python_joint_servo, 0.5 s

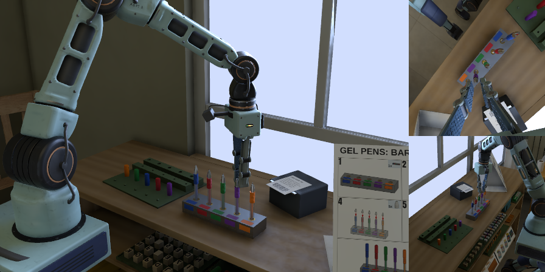R joints -6 29 -46 104 24 57 169, 437 -233 140, 0 0 -100, 63 77 0, 20. Torso joints 284. Camera -509 -759 644, 78 52 -34, 56 -83 -1
arm.servo_j([-0.106, 0.501, -0.802, 1.822, 0.423, 0.997, 2.957])
arm.gripper.move(0.020)
torso.move(0.284)

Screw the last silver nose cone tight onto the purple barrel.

arm.servo_j([0.026, 0.432, -0.598, 1.839, 0.291, 0.957, 2.146])
